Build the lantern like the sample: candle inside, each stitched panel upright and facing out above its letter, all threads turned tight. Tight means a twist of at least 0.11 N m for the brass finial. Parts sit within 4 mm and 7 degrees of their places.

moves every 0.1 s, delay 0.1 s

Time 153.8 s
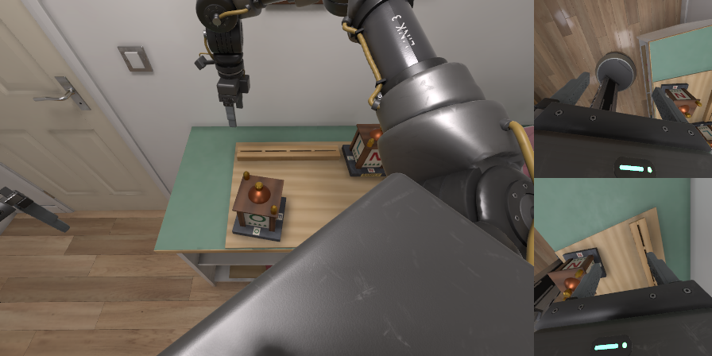C554 R478603385500600500514500599080e533516362 L416578271500600500545500589110e376492225 E464553

done
